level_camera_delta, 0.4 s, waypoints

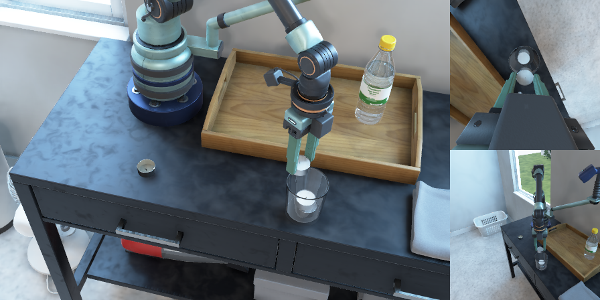R 146 775 696, 0 100 1, -75 0 -66, 37. Camera 1673, 1 73 68, 100 -1 0

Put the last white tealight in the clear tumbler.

R518509488499499499494
